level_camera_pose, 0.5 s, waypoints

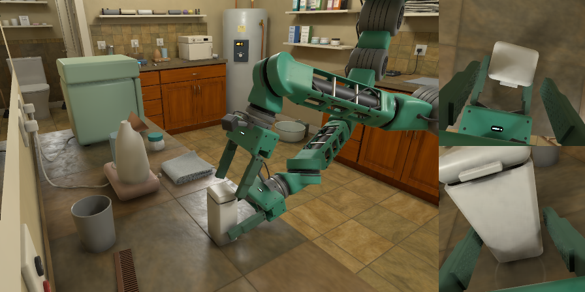R 2 422 527, -84 29 -45, -47 0 88, 77. L 20 326 537, -39 90 -20, -46 0 89, 78. Base. Camera 459, 0 40 91, 100 1 0
R500606382416529455453500588077 L505582384461590480454500589078 B500500500

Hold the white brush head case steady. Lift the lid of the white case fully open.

R500606382416529455453500588046 L504584384462590480453500588056
